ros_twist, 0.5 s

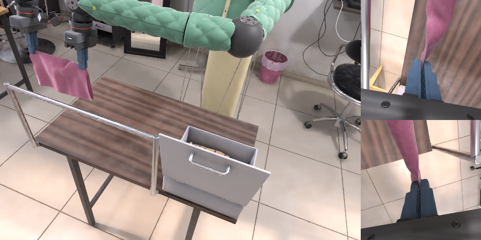R 938 -310 1132, 19 6 -98, 94 27 20, 3. L 879 -112 1132, 19 6 -98, -94 -27 -19, 3. Camera 1330 587 1653, -62 -38 -69, -60 80 10

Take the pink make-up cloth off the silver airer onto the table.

right_twist: {linear: {x: -0.021, y: -0.032, z: -0.094}, angular: {x: 0.00, y: 0.00, z: 0.00}}
right_gripper: {position: 0.004}
left_twist: {linear: {x: -0.023, y: -0.033, z: -0.096}, angular: {x: 0.00, y: 0.00, z: 0.00}}
left_gripper: {position: 0.005}
